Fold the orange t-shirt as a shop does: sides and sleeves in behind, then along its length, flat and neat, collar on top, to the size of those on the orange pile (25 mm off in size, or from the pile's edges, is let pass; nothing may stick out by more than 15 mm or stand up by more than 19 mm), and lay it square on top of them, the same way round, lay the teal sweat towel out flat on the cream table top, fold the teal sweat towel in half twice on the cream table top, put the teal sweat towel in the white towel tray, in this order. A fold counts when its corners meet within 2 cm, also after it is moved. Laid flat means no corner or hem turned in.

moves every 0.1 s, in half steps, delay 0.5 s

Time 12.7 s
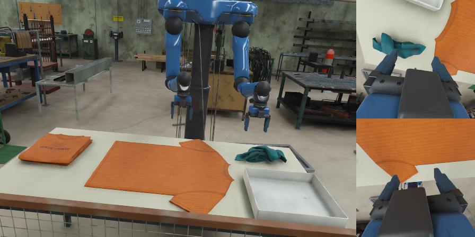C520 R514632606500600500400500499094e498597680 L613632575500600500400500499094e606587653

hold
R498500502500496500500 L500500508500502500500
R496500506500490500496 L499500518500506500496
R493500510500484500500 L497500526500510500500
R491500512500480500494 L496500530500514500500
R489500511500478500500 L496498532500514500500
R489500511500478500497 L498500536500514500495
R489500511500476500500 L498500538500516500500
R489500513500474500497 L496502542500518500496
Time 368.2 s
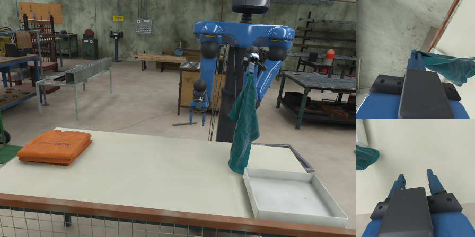C520 R536638597497588453400500507060e555631689 L592553569477534409484591538005e619609637

L494464492490504490500
L498478496494502494500
hold
hold
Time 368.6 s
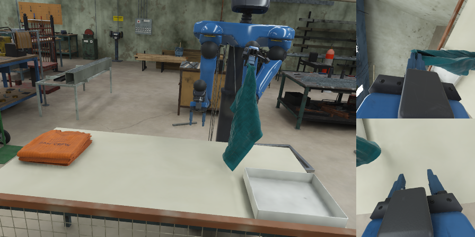C520 R536638597497588453400500507060e555631689 L590543567477528407496595530005e615604633

hold
hold
hold
hold
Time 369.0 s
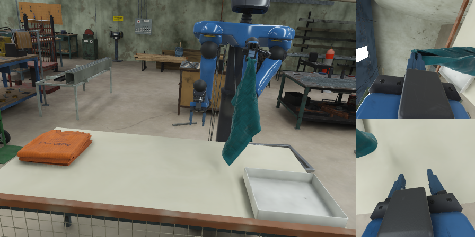C520 R536638597497588453400500507060e555631689 L589537565476524406503597524005e614601631

hold
hold
hold
hold
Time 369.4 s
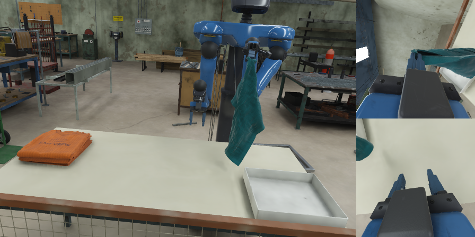C520 R536638597497588453400500507060e555631689 L589537565476524406502597524005e614601631

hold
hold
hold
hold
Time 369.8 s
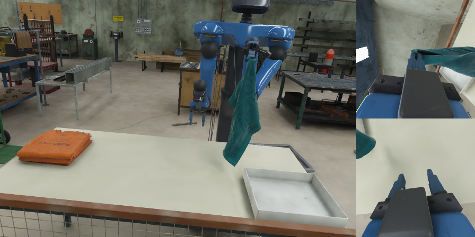C520 R536638597497588453400500507060e555631689 L589537565476524406502597524005e614601631

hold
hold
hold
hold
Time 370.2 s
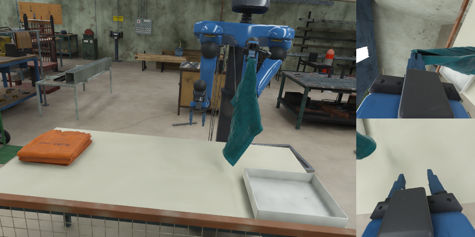C520 R536638597497588453400500507060e555631689 L589537565476524406502597524005e614601631

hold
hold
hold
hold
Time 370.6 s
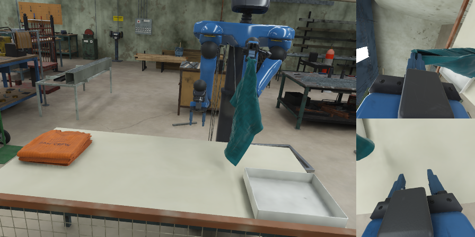C520 R536638597497588453400500507060e555631689 L589537565476524406502597524005e614601631

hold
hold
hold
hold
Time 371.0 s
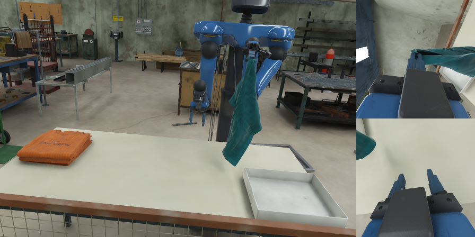C520 R536638597497588453400500507060e555631689 L589537565476524406502597524005e614601631

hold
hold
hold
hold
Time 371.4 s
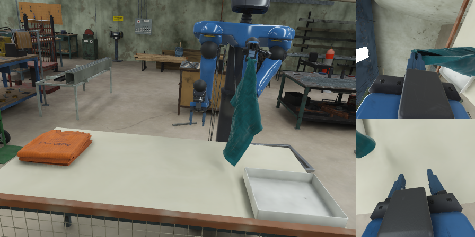C520 R536638597497588453400500507060e555631689 L589537565476524406502597524005e614601631

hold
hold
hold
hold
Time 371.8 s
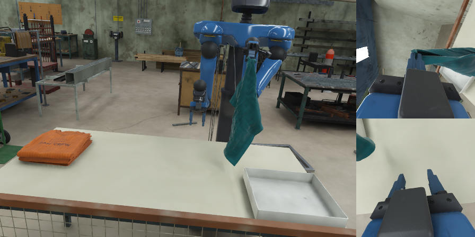C520 R536638597497588453400500507060e555631689 L589537565476524406502597524005e614601631

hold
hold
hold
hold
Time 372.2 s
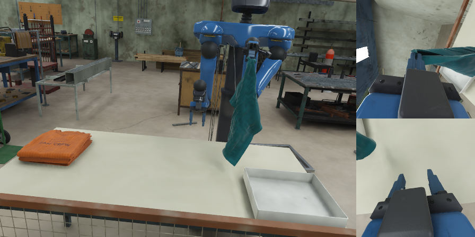C520 R536638597497588453400500507060e555631689 L589537565476524406502597524005e614601631

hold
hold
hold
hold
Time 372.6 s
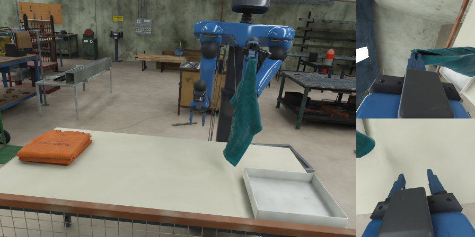C520 R536638597497588453400500507060e555631689 L589537565476524406502597524005e614601631

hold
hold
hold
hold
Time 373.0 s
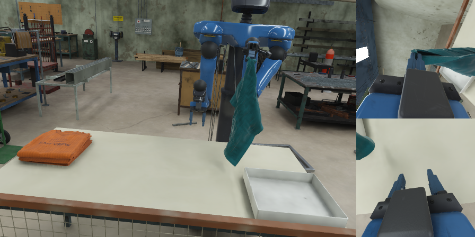C520 R536638597497588453400500507060e555631689 L589537565476524406502597524005e614601631

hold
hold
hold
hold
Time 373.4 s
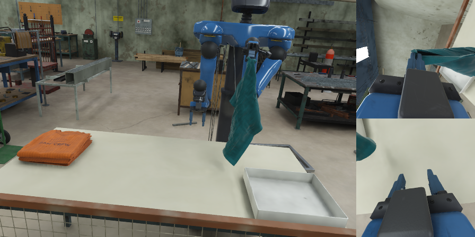C520 R536638597497588453400500507060e555631689 L589537565476524406502597524005e614601631

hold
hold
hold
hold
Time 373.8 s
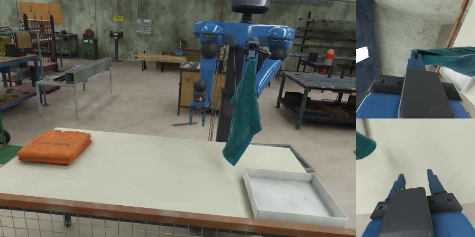C520 R536638597497588453400500507060e555631689 L589537565476524406502597524005e614601631

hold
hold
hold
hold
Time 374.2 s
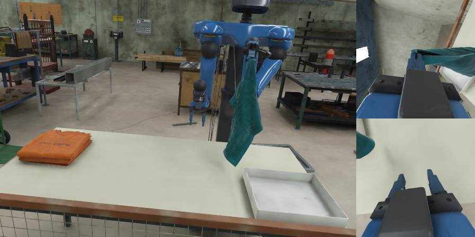C520 R536638597497588453400500507060e555631689 L589537565476524406502597524005e614601631

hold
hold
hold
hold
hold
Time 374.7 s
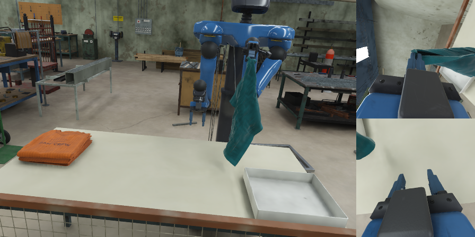C520 R536638597497588453400500507060e555631689 L589537565476524406502597524005e614601631

R504494500494498500500
R510488498486494498500
R512484496482492499500 L500498502
R514482496480490499497
R516480496478490499500
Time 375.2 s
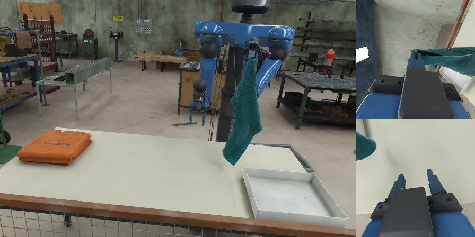C520 R536638597497588453400500507060e555631689 L589537565476524406502597524005e614601631

R518476495476490499500
R520474495474488499500
R520472495472488499496
R522472493472488499500
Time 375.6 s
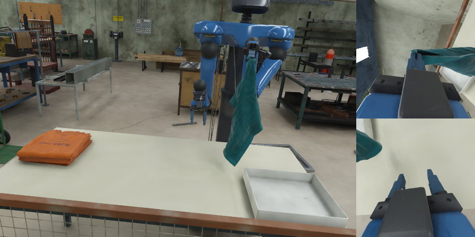C520 R539635597500582442400502501060e556631695 L589537565476524406502597524005e614601631

R526468493470486497500
R528464495468484497500
R528464495468486499500
R528462495468486499500
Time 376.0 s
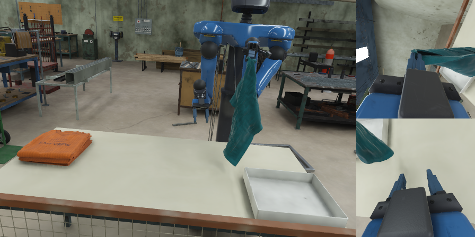C520 R543630595507569428400502493055e559630703 L589537565476524406502597524005e614601631

R530462495466484497496
R530462495466484497500
R530460495468484497495
R530460495470484497500
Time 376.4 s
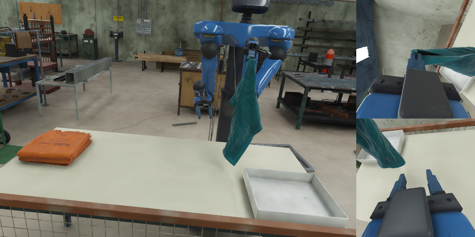C520 R549622594516551415402500482055e563628712 L589537565476524406502597524005e614601631

R530460493472482497500
R530460493474482497500
R528460493474484497497
R528464493476484497500
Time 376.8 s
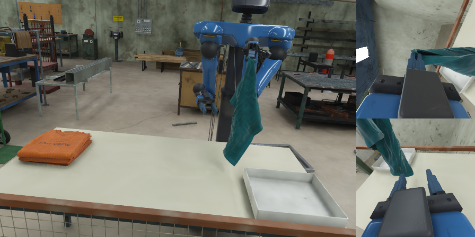C520 R554615593526531408404497472051e565626716 L589537565476524406502597524005e614601631

R528466493476486497500
R526468495478486497500
R522470495482488497500
R518472495484490498500
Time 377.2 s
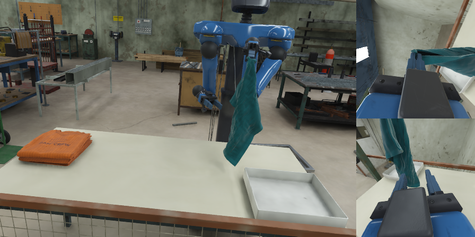C520 R562605591540508409409491460047e565626716 L589537565476524406502597524005e614601631

R516478496486490498500
R510488498492494498500
hold
hold
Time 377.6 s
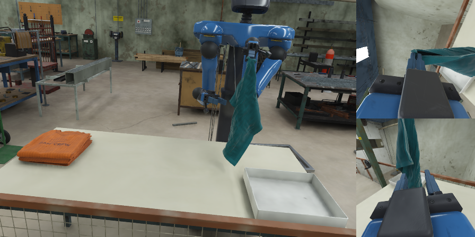C520 R566599590548494412413487453047e564627714 L589537565476524406502597524005e614601631

hold
hold
R502498500
hold
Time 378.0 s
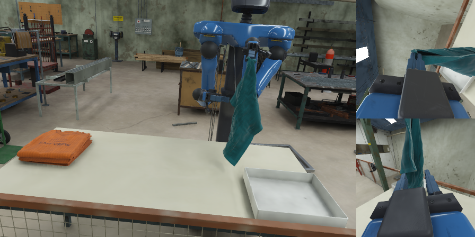C520 R569595589552486416415484450047e562628711 L589537565476524406502597524005e614601631

R502500502
hold
hold
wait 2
R500498498
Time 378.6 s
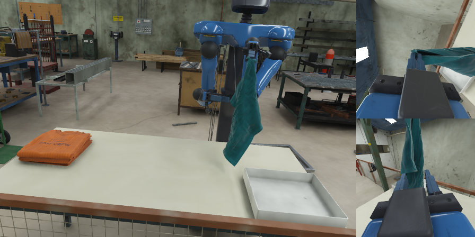C520 R569595589552486416415484450047e562628711 L589537565476524406502597524005e614601631

R506498492
R512498484500500500497
R515496476
R517494471
R519496469
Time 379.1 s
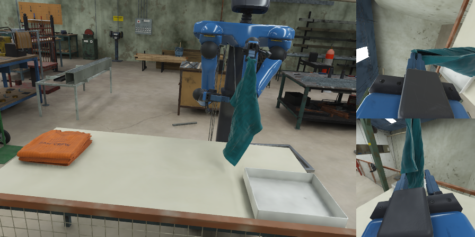C520 R570595589552486416415484450047e562628711 L589537565476524406502597524005e614601631

R521496467
R519494467
R519494471
R515494476
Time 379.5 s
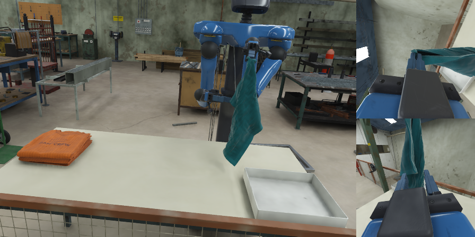C520 R572594585552486416415484450044e560629709 L589537565476524406502597524005e614601631

R513496482
R508498490
hold
hold
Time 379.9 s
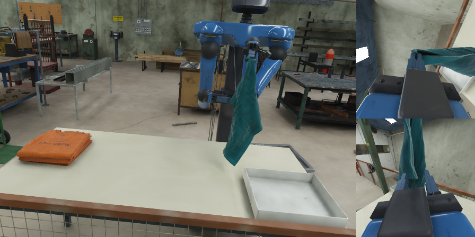C520 R577593577552486416415484450044e556630701 L589537565476524406502597524005e614601631

hold
hold
R500500500500500500460
R500500500500500500460
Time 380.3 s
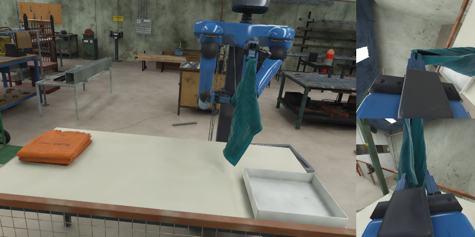C520 R579592575552486416415484450044e555631698 L589537565476524406502597524005e614601631

R500498500500500500460
hold
R500500502
hold
hold
R500498500500500500469
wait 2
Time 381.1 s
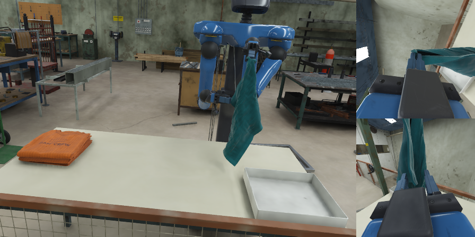C520 R579592575552486416415484450044e555631698 L589537565476524406502597524005e614601631

hold
hold
hold
hold
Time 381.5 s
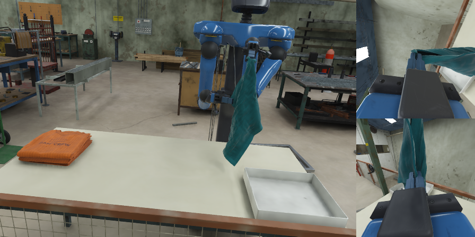C520 R579592575552486416415484450006e555631698 L589537565476524406502597524005e614601631

hold
hold
hold
hold
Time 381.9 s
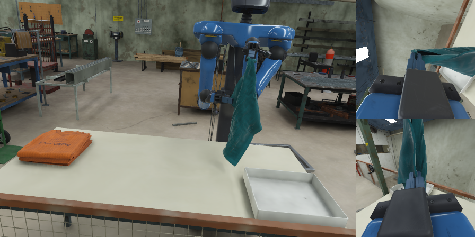C520 R579592575552486416415484450006e555631698 L589537565476524406502597524005e614601631

hold
hold
hold
hold
hold
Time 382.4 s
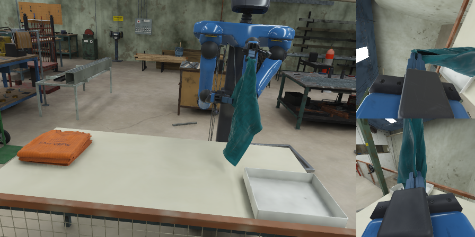C520 R579592575552486416415484450006e555631698 L589537565476524406502597524005e614601631

hold
hold
hold
hold
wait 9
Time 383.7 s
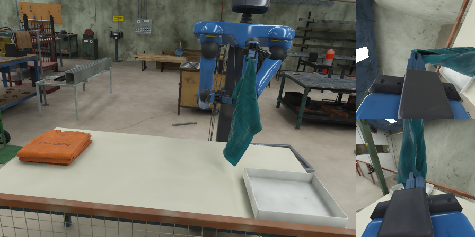C520 R579592575552486416415484450006e555631698 L589537565476524406502597524005e614601631

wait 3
L500498500500500502500
R492496496500500504500 L502498496504498510500
R486492492500502508500 L504498492507496520500
R482490491500502510500 L504498490507494526500
R482490491500502510500 L504500490507494528500
R482490491500502510500 L504500490509494528500
R482488491500502510500 L504498492509494528500
R482488491500502512500 L504498492509494528500
R482488491500502512500 L504500490509494528500
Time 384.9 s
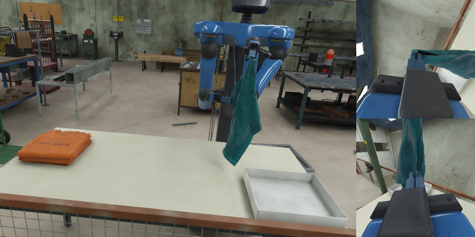C520 R576591573552489415416480451006e555631695 L590537564475525406489595528005e614601630

R482486491500504510500 L504500490509494530500
R482486491502504510500 L502500492509494530500
R480486491500502512500 L502500492509492530500
R480488491500502512500 L504500492511492532500
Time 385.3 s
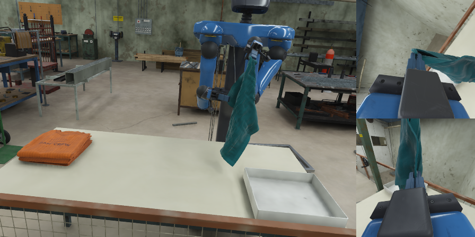C520 R572589571552493415417473452006e555631690 L590537562474526407468589533005e616600628

R482486491500502512500 L504500492511494532500
R482484491500502512500 L502500492511494532500
R480484489500504512500 L502500490511492532500
R482484491502504512500 L502500490511492532500
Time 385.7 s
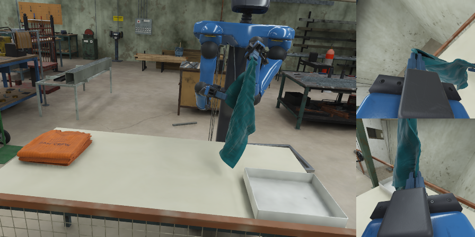C520 R568586569550498414418466453006e553631684 L591537560473526407447576537005e617600626

R482484491502502512500 L502500492511492532500
R480484491500502512500 L502502494511492532500
R480484491500504512500 L502502492511492534500
R482482491500504512500 L502502492511492534500
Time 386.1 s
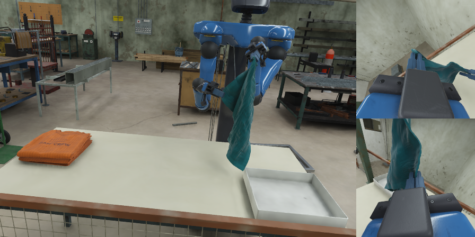C520 R563583567548503413421459455006e552631678 L591537557472528408429558539005e618599625

R482482491500502512500 L502502492513492532500
R482484491500502512500 L502502492513492532500
R480484491500502514500 L502502492513490534500
R480482491500502514500 L500502494513490534500
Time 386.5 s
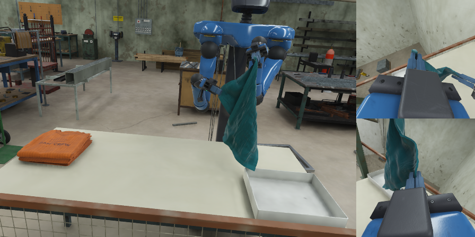C520 R559579564546508412424453456006e549630671 L592538555470528409414535539005e620599623

R482482491502504512500 L500502494511492534500
R482482493502504512500 L502502494511492534500
R484480492500502514500 L502504494513490534500
R484480492500502514500 L500504494515490534500
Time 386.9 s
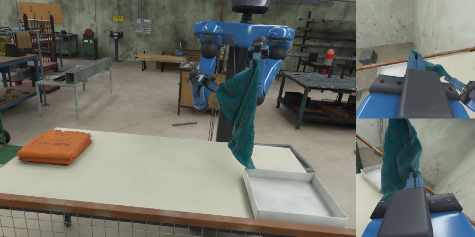C520 R555576562544512411427447457006e547629666 L592538554469530410407512535005e621599622

R482482493500504512500 L500504494513490532500
R482482493500504512500 L500502494513490532500
R484482492500502512500 L500504494513492534500
R484480492500502512500 L500504496513492534500
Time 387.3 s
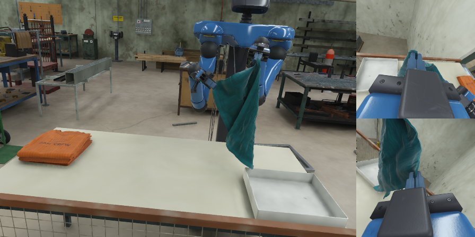C520 R551572560540518410433439458006e543626657 L592539552468530410406481527005e622599621

R484480492500502514500 L500504496515490532500
R484482492500502514500 L500502496515490532500
R484482492500504512500 L498504496513490532500
R486480494502504512500 L498506496513490532500
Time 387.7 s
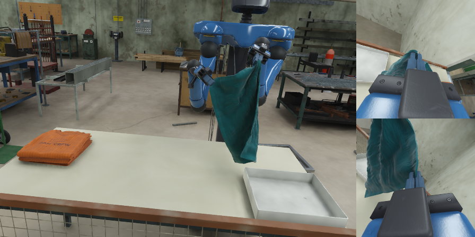C520 R547568558536522409438433459006e541623651 L592540550466531411412455517005e623599621

R486480494502502512500 L498504496513490532500
R486480494500502512500 L498504498513490530500
R486480494500502512500 L498504498513490530500
R486480494500502512500 L498504498513492530500
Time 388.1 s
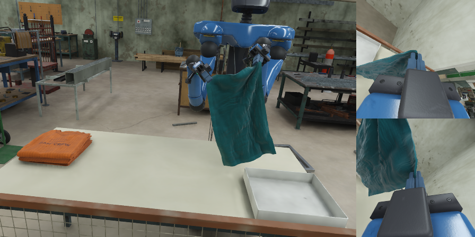C520 R543564556532526409444428460005e538620645 L592541549465533412425434505005e624599620

R486482494500502512500 L498506498513492530500
R488482496500504512500 L498506498515490528500
R488480496500504510500 L498504498515490528500
R488480496500502510500 L498504500513490528500
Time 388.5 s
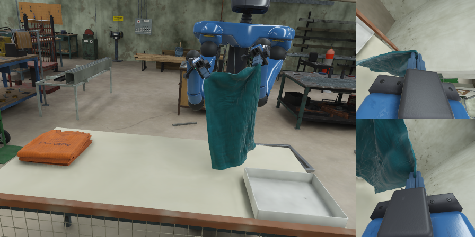C520 R540560555528529408450423460005e535616639 L591543548464533413443418492005e625599620

R488482496500502512500 L498506500513490528500
R488482496500502512500 L496506500513492528500
R490482498500502510500 L498504500513492526500
R490482498500502510500 L498504500513490526500
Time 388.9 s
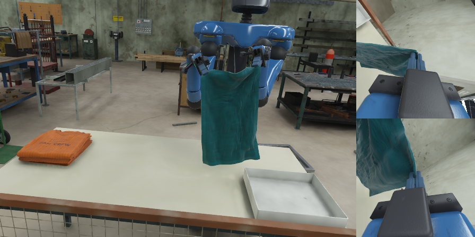C520 R537556554523532408455420461005e534613635 L591544548463535414460410481005e625599620

R492482498502502510500 L496506500511490526500
R492482498500502510500 L496506502511492524500
R492484498500502510500 L496504502513492524500
R492484498500502510500 L496504502511492522500
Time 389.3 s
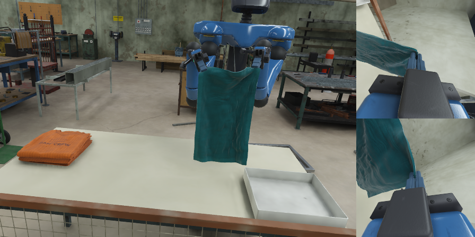C520 R534552553519534408462416461005e532608630 L590545548462535415484407468005e626600620

R496490500 L498502502506496512500
hold
hold
L500500500
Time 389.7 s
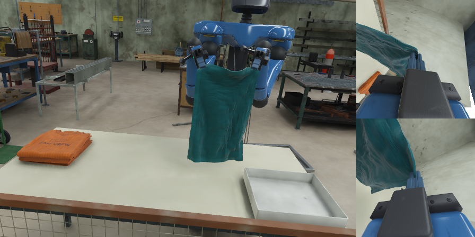C520 R532548552515536408468414461003e531604626 L589547548461536415505409459005e626600621

R500498500
hold
hold
hold
